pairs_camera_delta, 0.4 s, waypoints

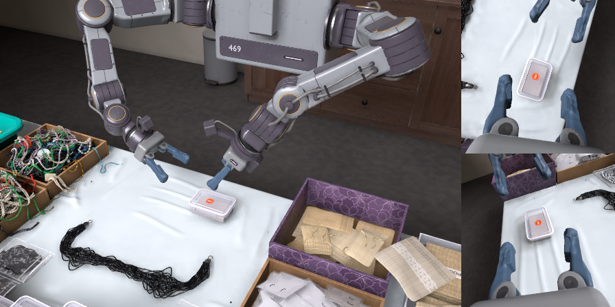R -131 32 1045, 77 63 -11, -50 48 -72, 72. L -21 41 983, -53 56 64, 35 -53 77, 72. Base. Camera 714, -1 -83 -56

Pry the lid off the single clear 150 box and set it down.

R: position x=+13 y=+23 z=+6 rotation rx=+0.0 ry=-1.8 rz=-3.6 | L: position x=-20 y=+17 z=+23 rotation rx=+0.1 ry=+4.2 rz=+4.0 | base forward=+0 left=+0 turn_left=+0.0
